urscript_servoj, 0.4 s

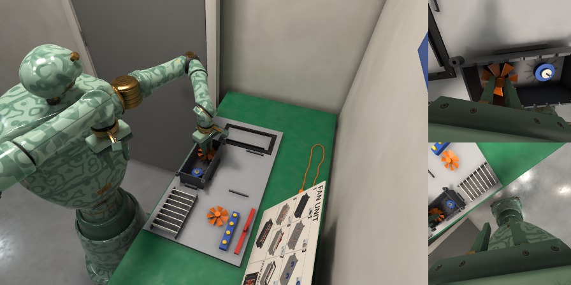R joints 132 9 -86 108 -91 107 -111, 312 29 292, 0 1 -100, -4 -100 -1, 40. L joints 98 91 -100 131 -127 98 10, 335 391 63, 0 0 -100, -2 -100 0, 20. Torso joints 293. Camera 887 -198 918, -46 53 -71, 76 65 -1
servoj([2.2995, 0.1518, -1.4927, 1.8897, -1.5830, 1.8621, -1.9370]) # right
rq_move(163) # right
servoj([1.7126, 1.5892, -1.7442, 2.2897, -2.2216, 1.7121, 0.1661]) # left
rq_move(208) # left
set_torso([0.293])

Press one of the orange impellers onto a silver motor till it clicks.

servoj([1.7171, 1.5893, -1.7323, 2.2925, -2.2196, 1.7353, 0.1565]) # left
rq_move(255) # left
